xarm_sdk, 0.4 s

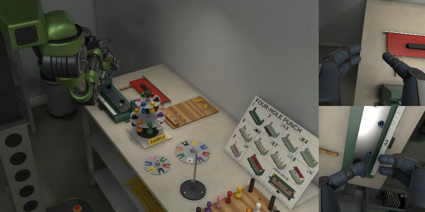R 462 287 940, -2 -2 -100, -92 -40 3, 20, tips 0 -19 129, 12 18 130, -12 18 130. L 606 472 946, 70 0 -71, 0 -100 0, 40, tips 0 29 146, 12 -28 146, -12 -28 147. Base. Camera -256 -1315 2038, 45 68 -58, 84 -53 2
right.set_servo_cartesian([461.7, 287.5, 940.0, 178.2, -0.7, -66.5])
right.set_gripper_position(138)
right.move_thumb(0.0, -19.1, 129.3)
right.move_index(11.5, 18.4, 130.4)
right.move_middle(-11.5, 18.5, 130.2)
left.set_servo_cartesian([605.5, 471.5, 945.9, -179.8, -44.8, -0.2])
left.set_gripper_position(269)
left.move_thumb(0.0, 29.0, 145.6)
left.move_index(11.5, -27.8, 146.4)
left.move_middle(-11.5, -28.0, 146.7)
base.move(0.0, 0.0, 0.0)

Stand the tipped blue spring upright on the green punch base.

right.set_servo_cartesian([464.0, 303.3, 919.2, 180.2, 0.1, -65.1])
right.set_gripper_position(135)
right.move_thumb(0.0, -19.5, 129.4)
right.move_index(11.5, 17.9, 130.5)
right.move_middle(-11.5, 18.4, 130.4)
left.set_servo_cartesian([605.5, 471.6, 945.8, -179.9, -44.8, -0.1])
left.set_gripper_position(267)
left.move_thumb(0.0, 29.1, 145.6)
left.move_index(11.5, -27.3, 146.9)
left.move_middle(-11.5, -28.1, 146.7)
base.move(0.0, 0.1, 0.0)
